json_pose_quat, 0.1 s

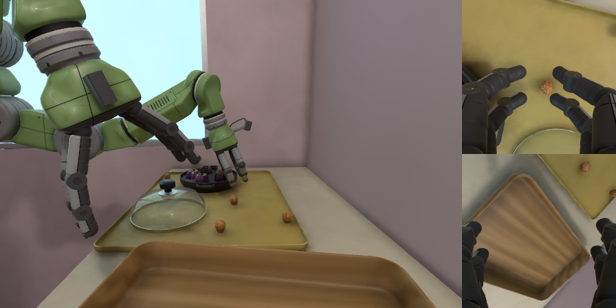R 426 -123 177, 35 13 -93, 80 47 37, 126, tips 18 -74 147, 18 74 147, -18 74 147, -18 -74 147. L 624 188 78, 33 0 -94, -2 -100 -1, 29, tips 18 23 147, 18 -23 147, -18 -23 147, -18 22 146. Base. Camera 476 -438 272, 21 96 -20, 98 -21 -2
{"right": {"position": [0.426, -0.123, 0.177], "rotation": [0.122, 0.491, 0.850, 0.146], "gripper": 0.126, "thumb": [0.018, -0.074, 0.147], "index": [0.018, 0.074, 0.147], "middle": [-0.018, 0.074, 0.147], "ring": [-0.018, -0.074, 0.147]}, "left": {"position": [0.624, 0.188, 0.078], "rotation": [0.002, -0.986, 0.009, -0.167], "gripper": 0.029, "thumb": [0.018, 0.023, 0.147], "index": [0.018, -0.023, 0.147], "middle": [-0.018, -0.023, 0.147], "ring": [-0.018, 0.022, 0.146]}, "base": [0.000, 0.000, 0.000]}

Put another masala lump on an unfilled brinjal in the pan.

{"right": {"position": [0.425, -0.124, 0.177]}, "left": {"position": [0.624, 0.176, 0.077], "rotation": [-0.001, -0.985, 0.020, -0.170], "thumb": [0.018, 0.022, 0.147], "index": [0.018, -0.022, 0.147], "middle": [-0.018, -0.024, 0.146]}}
